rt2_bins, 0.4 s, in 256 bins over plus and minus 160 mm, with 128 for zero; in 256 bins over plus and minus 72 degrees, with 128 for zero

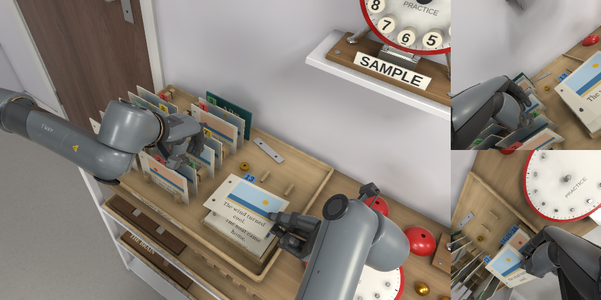R 591 -186 111, -12 97 -22, 11 -21 -97, 0, tips 16 40 123, 24 54 125, 6 53 124, -13 42 57. L 571 37 150, 11 2 -99, -99 -11 -11, 12, tips 16 -32 123, 25 -61 124, 6 -61 124, -13 -41 66. Base. Camera 252 -340 727, 50 43 -75, 67 -74 2

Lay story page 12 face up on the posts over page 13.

0 128 128 115 128 127 128 255 128 128 128 128 128 128 128 128 128 128 128 128 128 130 112 128 128 128 244 129 125 128 128 131 128 128 132 128 128 128 128 128 128 128
